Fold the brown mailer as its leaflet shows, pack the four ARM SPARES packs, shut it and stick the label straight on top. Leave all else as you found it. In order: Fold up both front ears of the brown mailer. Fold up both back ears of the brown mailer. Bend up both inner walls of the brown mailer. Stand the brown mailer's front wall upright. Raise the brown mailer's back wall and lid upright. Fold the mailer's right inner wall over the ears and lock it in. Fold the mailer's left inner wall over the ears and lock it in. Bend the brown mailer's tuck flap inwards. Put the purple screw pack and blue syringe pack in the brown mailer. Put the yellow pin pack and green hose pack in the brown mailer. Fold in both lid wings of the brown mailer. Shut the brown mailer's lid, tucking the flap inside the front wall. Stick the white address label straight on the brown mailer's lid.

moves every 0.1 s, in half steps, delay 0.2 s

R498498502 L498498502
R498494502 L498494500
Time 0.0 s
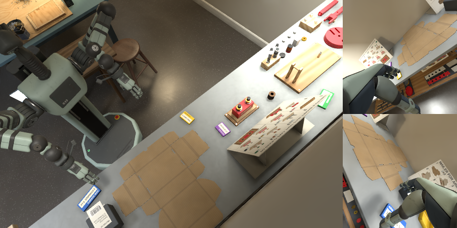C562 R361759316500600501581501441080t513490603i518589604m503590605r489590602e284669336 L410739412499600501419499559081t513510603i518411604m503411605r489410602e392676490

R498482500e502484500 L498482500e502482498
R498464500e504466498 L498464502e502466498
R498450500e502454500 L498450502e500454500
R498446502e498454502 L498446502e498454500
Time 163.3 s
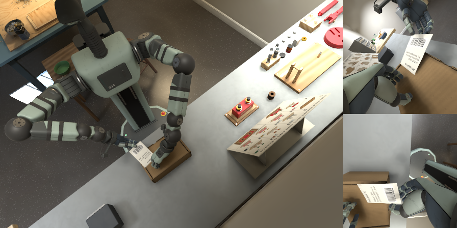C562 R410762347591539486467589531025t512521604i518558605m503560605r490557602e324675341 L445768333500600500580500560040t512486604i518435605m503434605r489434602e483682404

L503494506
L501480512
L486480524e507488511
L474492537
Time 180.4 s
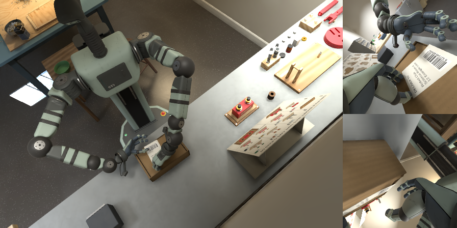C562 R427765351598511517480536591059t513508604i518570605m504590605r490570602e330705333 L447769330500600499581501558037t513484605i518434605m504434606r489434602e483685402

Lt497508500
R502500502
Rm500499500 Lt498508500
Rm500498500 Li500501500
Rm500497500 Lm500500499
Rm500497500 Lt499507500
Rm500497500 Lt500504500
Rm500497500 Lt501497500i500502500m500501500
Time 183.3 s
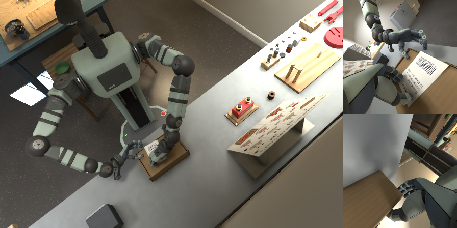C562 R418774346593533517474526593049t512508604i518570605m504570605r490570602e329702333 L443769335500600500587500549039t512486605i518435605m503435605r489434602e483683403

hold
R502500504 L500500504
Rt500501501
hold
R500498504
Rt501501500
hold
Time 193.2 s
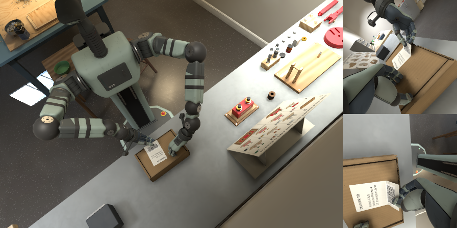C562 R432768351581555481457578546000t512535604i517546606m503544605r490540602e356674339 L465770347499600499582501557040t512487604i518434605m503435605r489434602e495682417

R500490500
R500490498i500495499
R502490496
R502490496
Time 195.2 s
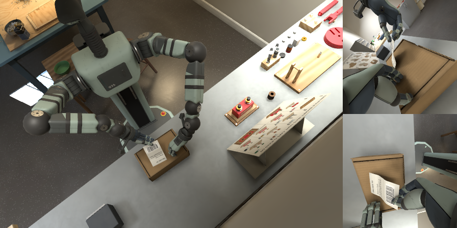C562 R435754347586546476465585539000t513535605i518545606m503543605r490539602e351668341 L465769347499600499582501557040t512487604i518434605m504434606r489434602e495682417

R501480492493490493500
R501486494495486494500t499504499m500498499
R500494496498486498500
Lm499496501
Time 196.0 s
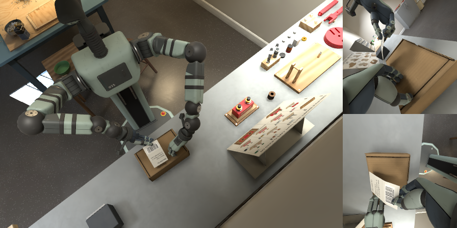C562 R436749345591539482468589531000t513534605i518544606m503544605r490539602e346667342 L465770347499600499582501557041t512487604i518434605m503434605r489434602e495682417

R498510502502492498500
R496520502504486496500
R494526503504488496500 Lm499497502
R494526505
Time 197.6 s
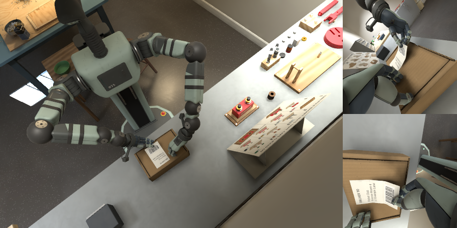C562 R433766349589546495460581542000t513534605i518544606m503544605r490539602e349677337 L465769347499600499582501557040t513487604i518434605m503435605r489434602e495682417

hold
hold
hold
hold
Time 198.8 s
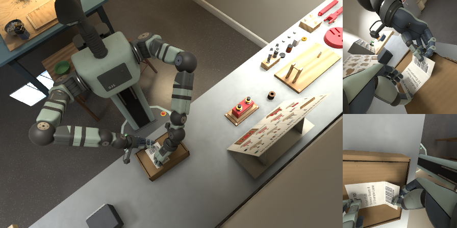C562 R433768349588548497458579545000t513534605i518544606m503543605r490539602e350679336 L448766334500600500583500556041t513487604i518434605m503433606r489434602e485682406

L496520500
L498518502
hold
L500508504
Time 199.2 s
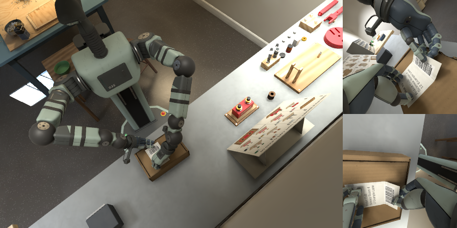C562 R433768349588548497458579545000t513534605i518544606m503543605r490539602e350679336 L446769332500600499583501556040t513487604i518434605m503435605r489434602e483684403

Rt500505498 L500494504t500499500
L499480508
L485480528
L471490547e514484519
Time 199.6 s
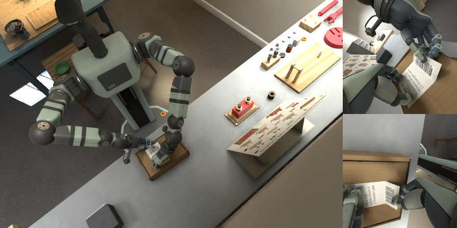C562 R433768349588548497458579545000t513534605i518544606m503543605r490539602e350679336 L446769332500600500583500556040t513487604i518434605m503434606r489434602e483684403

L474506543e511500509
L488514521e506512499
L497520506
R500500500 L500520500
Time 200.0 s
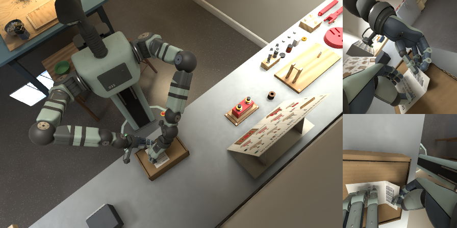C562 R433768349588548497458579545000t513534605i518544606m503543605r490539602e350679336 L442768339500600500583500556040t513487604i518434605m503434606r489434602e485681406

L498512502
hold
Lt499499500m500499500
hold
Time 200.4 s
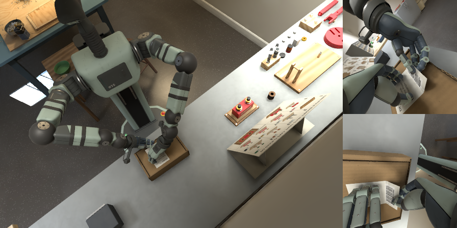C562 R433768349588548497458579545000t513534605i518544606m503543605r490539602e350679336 L441770339500600499583501556040t513488604i518434605m503435605r489434602e485683405

Rt500504499i499497499
R500498500t500501500i500499500m500499500
R500496500t500499500i500501500m500501500 Lm501499501
R502496500r500501500 Lt499498501
R502496500t500499500i500502500m500501500r500502500
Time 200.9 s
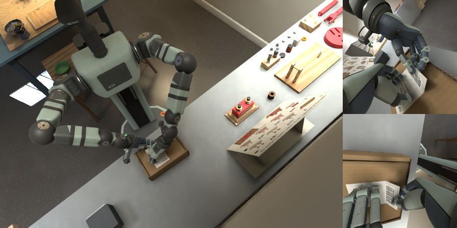C562 R433767349588548497458579545000t513533605i518545606m503543605r490539602e350679336 L441770339500600499583500556040t513488604i518434605m503435605r489434602e485682405

Ri500503500m500502500
Rt500498499i500506500m500504500r500504500
Rt500494499i500509499m500507500r500507500
Rt500492499i500510497m500507500r500511500 Lm500498500
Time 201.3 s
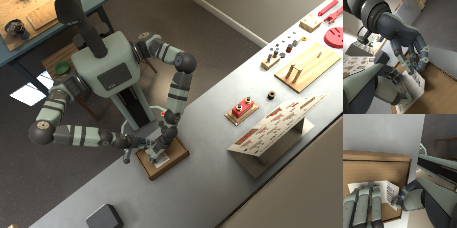C562 R433767348588548497458579545000t513531605i518544606m503545605r490541602e350678336 L441770339500600499583500556040t513487605i518434605m504435605r489434602e485682405

Rt500495500i500514496r500510501 Lt498498499
Ri500511497m500503500 L500512504
Rt500499500i500509499m500503500r500505500
R496498500t500498500i500501502m501504500r500504500 Lm499499501
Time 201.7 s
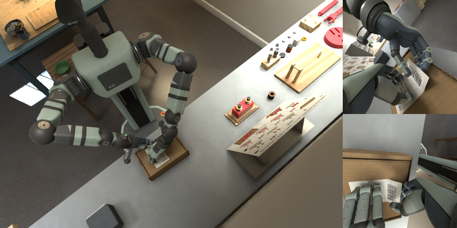C562 R434767349588548497458579545017t513525604i518557603m503553605r490552602e350678336 L442770339500600499583500556040t513486605i518434605m504434605r489434602e485682405

Ri500499503 Lt498498500
R496498500m501502499 Lm499499501
R496498500t500499500i500497501
R496498502i500497500m500499499
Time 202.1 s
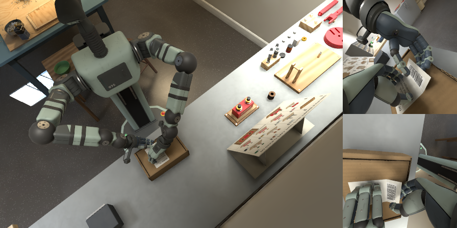C562 R434767349588548497458579545023t513523604i517560605m504558606r490556602e350678336 L441770339500600499583501556040t513487604i518434605m503434605r489434602e485682405

R494496503 Lm500500501
hold
Rm499499500
hold
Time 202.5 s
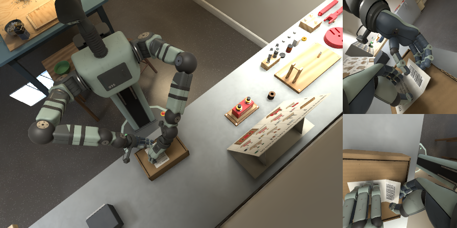C562 R433766349588548497458579545021t513523604i517557606m504557605r490556602e350678336 L441770339500600499583501556040t512487604i518434605m503435605r489434602e485682405

hold
Lm500499501
R500500502 Lt498496501
R498500504
R497500506 Lt498496500
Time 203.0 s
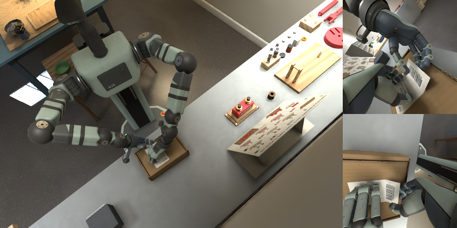C562 R433766349588548497458579545021t513523604i517557606m503557605r490556602e349678337 L441770339500600499583501556041t513488604i518434605m503435605r489434602e485683405

R495498509
R493498511
R491498511
R491498511 Lt499497499
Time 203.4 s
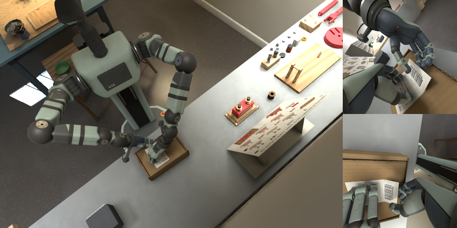C562 R433766350588548497458579545021t513523604i517557606m503557605r490556602e349678337 L441769339500600499583500556040t513487605i518434605m503435606r489434602e485682405

hold
R498500504 Lm501499500
hold
Lt499496500
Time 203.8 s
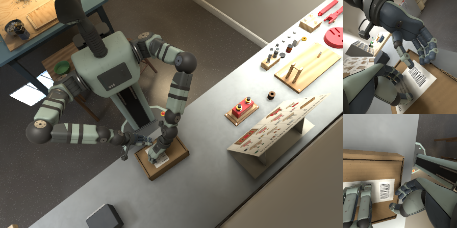C562 R431766352588548497458579545021t513523604i517557606m503557605r490556602e348677337 L441770339500600499583501556040t512487604i518434605m503435605r489434602e485683405

R498498502t500498500i500501500m500501500r500502500 L500510504
R485496514t500494500i500505500m500505500r500506500 L499496506502502500500
R471492527t500491500i500508500m500508500r500509500 L495482509t498497500m500499501
R457488532t500490500i500510500m500510500r500510500 L484480520t499500500
R445484528t500489500i500511500m500511500r500511500 L477488532t501502500m499501499
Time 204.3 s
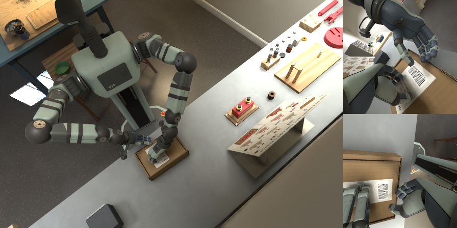C562 R429765354588548497458579545027t513519604i517559606m503560605r490560602e347677337 L441769339500600500583500556038t512484604i518434605m504434605r489434602e485682405

R422480508e416498508 L479506532t501503500m499501499
R402476486 L490516517
R394474463 L497520506
R396476448 L498518502
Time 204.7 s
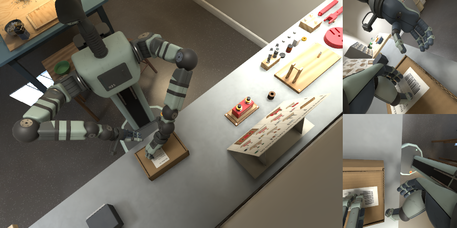C562 R416762357588548497459579545051t513508605i517571606m503571605r490572602e336675338 L438768344500600500583500556039t512486604i518434605m503434605r489434602e486679407

R399478440500500502500
R407480439
R441486458 L502496504
R478494482 L501482506t501498501m501500501
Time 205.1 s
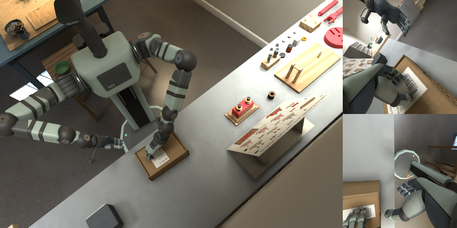C562 R394757346588548497459579545052t513507604i517572606m503572605r490573602e309677346 L437770344500600500583500556041t512488604i518434605m503435605r489434602e486681407

L492480519
L482488536
L481504534t500500499
L488516519
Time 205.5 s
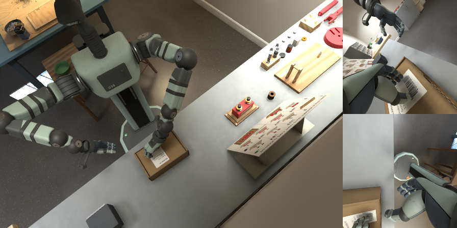C562 R390756342587548497458579545052t513507604i517572606m503572605r490573602e302679351 L436768346500600500583500556040t513486605i518434605m504434606r489434602e486679408

L495520507t500501500
L498518502
L502512502m499499500
hold
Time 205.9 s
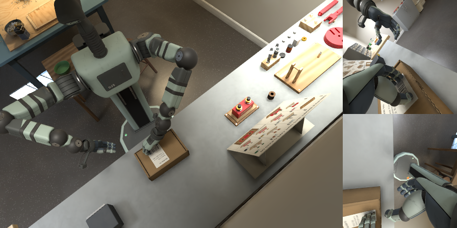C562 R389756342587548497458579545052t513507604i517572606m503572605r490573602e302679351 L433770350500600500583500556040t513487604i518434605m504436605r489434602e486679408

Lt499499500
hold
hold
Lm500498501
hold
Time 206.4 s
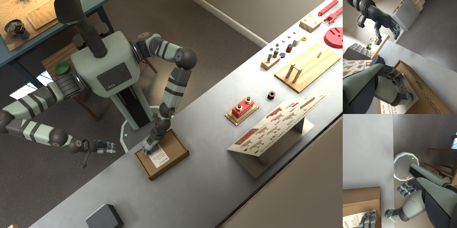C562 R389756342587548497458579545052t513507604i517572606m503572605r490573602e302679350 L433770350500600500583500556040t513487604i518434605m503435605r489434602e486679408

R502498502 Lt499499500
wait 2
R502500502
hold
L504502504m500497501
L504486504
L513474489t499499500e503494506
L532474457t500501500m500501500e498504496
L547486433e490518481
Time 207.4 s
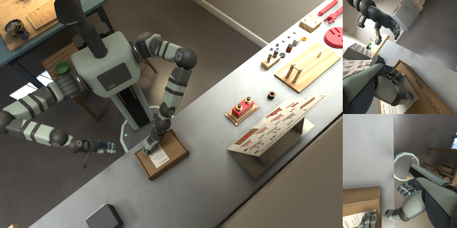C562 R390756342587548497458579545052t513507604i517572606m503572605r490573602e302679350 L434769350500600500583500556040t512486604i518434605m503433606r489434602e486678408

L554500422t501501500
L546510435
L525518465
L507518491
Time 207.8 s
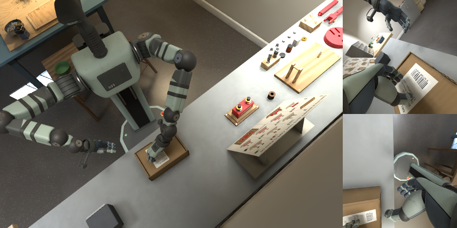C562 R390756342587548497458579545052t513507604i517572606m503572605r490573602e302679350 L442766337500600500583500556040t512487604i518434605m503434606r489434602e485681406

L500514502
L500512504
hold
Lt500499500
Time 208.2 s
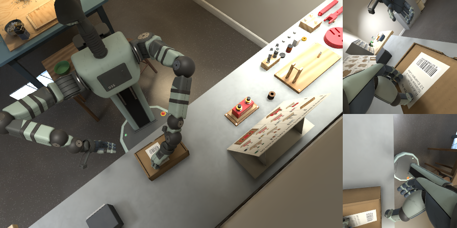C562 R390756342587548497458579545052t513507604i517572606m503572605r490573602e302679350 L445769332500600500583500556040t513487604i518434605m503435605r489434602e483685403

hold
hold
hold
L503492506t499503500i500497500m500495500r500496500
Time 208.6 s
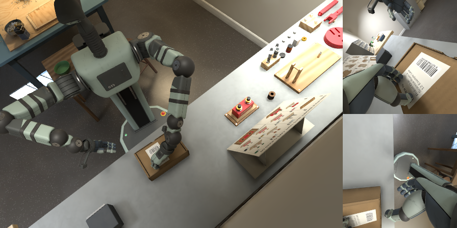C562 R390756342587548497458579545052t513507604i517572606m503572605r490573602e302679350 L445769332500600499583500556041t513488604i518434605m503435605r489434602e483685402

L505470508t499507500i500493500m500490500r500492500
L512438519t500511500i500490501m500488500r500490500
L522418540t500508500m500493500
L543426564i500496500r500496500
L561448582e548462580
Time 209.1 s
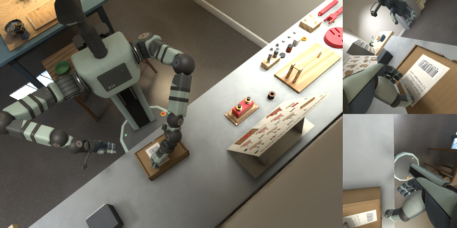C562 R390756342587549497458579545052t513507604i517572606m503572605r490573602e302679350 L446764333500600500583500556055t512494604i518428605m503426605r489427602e484680405

L569464589e549472587
L571466587e543476590
L569466587502500498500e535478591
L567464588
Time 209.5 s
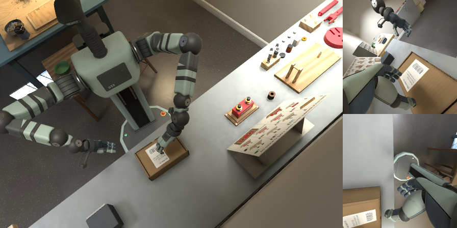C562 R390756342587548497458579545052t513507604i517572606m503572605r490573602e302679350 L457752348500600499583501556062t512498604i518424605m503423605r489423602e493671422

L567464590
L565466584
L540478554
L516492520
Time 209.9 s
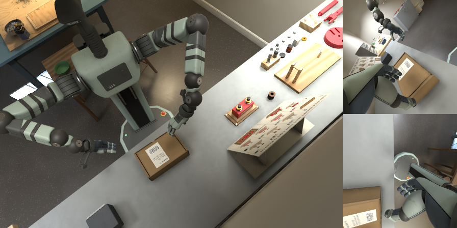C562 R390756342587548497458579545052t513507604i517572606m503572605r490573602e302679350 L471745366500600500583500556062t512498604i518424605m503423605r489423602e499667442

hold
L498500498
hold
hold
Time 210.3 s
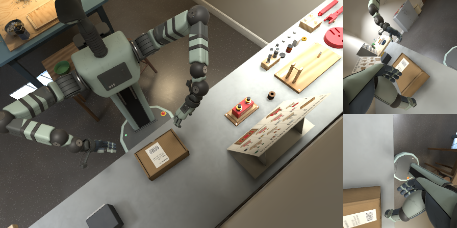C562 R390756342587549497458579545052t513507604i517572606m503572605r490573602e302679350 L476742373500600500583500556062t512498604i518424605m503423605r489423602e500666449

hold
hold
hold
hold
